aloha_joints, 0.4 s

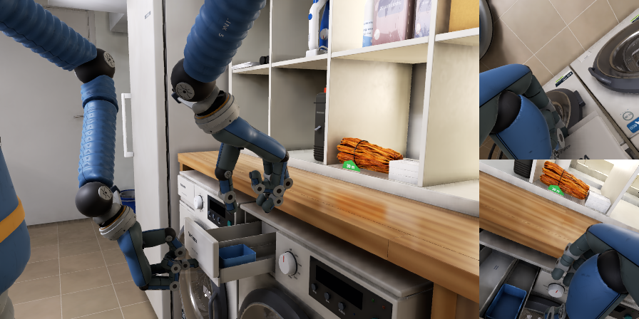R joints 98 1 52 101 44 60 -48, 618 127 937, 3 18 -98, 100 -7 2, 55, tips 26 34 198, 41 115 199, 11 116 199, -19 65 106. L joints 68 40 39 109 -11 60 127, 541 310 730, 96 -10 -25, 24 -5 97, 0, tips 37 -71 129, 32 -78 199, 10 -70 120, -18 -64 107. Torso joints 431. Camera 231 -592 1162, 45 88 -15, 89 -45 0
[1.180, 0.691, 0.675, 1.894, -0.190, 1.047, 2.212, 0.00, 0.037, -0.071, 0.129, 0.032, -0.078, 0.199, 0.010, -0.070, 0.120, -0.018, -0.064, 0.107, 1.702, 0.014, 0.911, 1.765, 0.762, 1.053, -0.831, 0.36, 0.026, 0.034, 0.198, 0.041, 0.115, 0.199, 0.011, 0.116, 0.199, -0.019, 0.065, 0.106, 0.431]

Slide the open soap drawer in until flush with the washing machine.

[1.250, 0.648, 0.701, 1.769, -0.085, 0.900, 2.176, 0.00, 0.037, -0.071, 0.129, 0.032, -0.076, 0.198, 0.010, -0.070, 0.120, -0.018, -0.064, 0.107, 1.702, 0.014, 0.911, 1.767, 0.761, 1.053, -0.830, 0.36, 0.026, 0.034, 0.198, 0.041, 0.116, 0.199, 0.011, 0.116, 0.199, -0.019, 0.065, 0.107, 0.431]
